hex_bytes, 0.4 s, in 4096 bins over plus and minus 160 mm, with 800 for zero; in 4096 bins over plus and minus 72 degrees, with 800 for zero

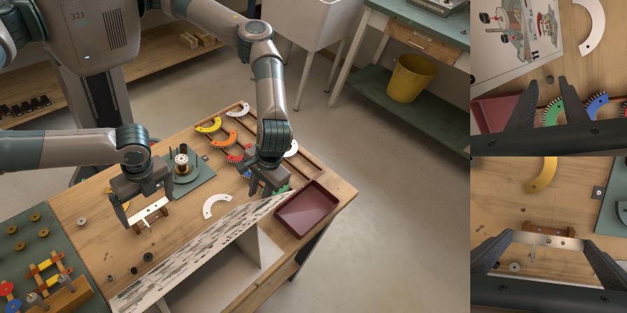R -171 755 444, 0 100 0, 75 0 67, 123. L 134 766 507, 0 100 0, -67 0 74, 35. Base. Camera 821, 7 76 65, 100 -9 0

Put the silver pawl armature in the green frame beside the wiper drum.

A6CAC75B8800800800151800800800800800800B92800800800
